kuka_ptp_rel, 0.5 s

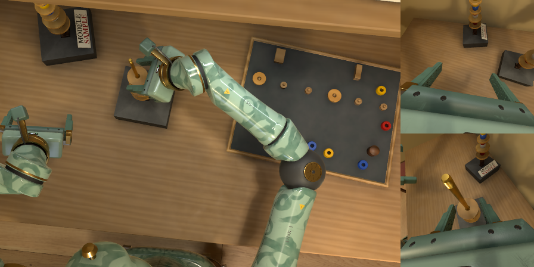R joints 111 19 -73 80 -99 76 -40, 628 52 201, 14 69 -71, 98 -20 0, 56. L joints 149 54 -103 138 117 -117 118, 504 248 218, 64 24 -73, 8 -97 -24, 110. Torso joints 147. Base. Camera 323 -120 1154, 19 2 -98, 10 -100 0

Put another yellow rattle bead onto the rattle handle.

R: PTP_REL {A1 -0.52, A2 10.87, A3 1.70, A4 8.31, A5 2.61, A6 2.80, A7 -3.08}
R: GRIP(31.8)
L: PTP_REL {A1 0.02, A2 -0.10, A3 -0.02, A4 -0.03, A5 0.03, A6 -0.02, A7 0.06}
